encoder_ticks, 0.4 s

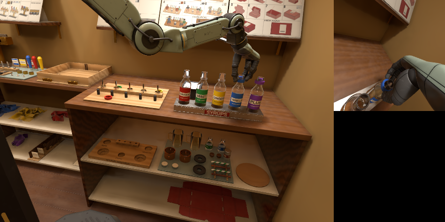R joints 23 41 64 1 -66 -2, 792 -283 199, 3 -1 -100, 93 -37 3, 39, tips 18 25 149, 31 82 150, 9 84 150, -14 52 68. Torso joints 787. Base. Camera -76 -617 439, 66 60 -45, 69 -72 4
2315,2520,2772,2061,1293,2028,39,18,25,149,31,82,150,9,84,150,-14,52,68,787,0,0,2048

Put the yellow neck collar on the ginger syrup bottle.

2315,2520,2772,2061,1293,2028,46,19,23,149,31,88,150,9,89,150,-13,49,78,787,0,0,2048
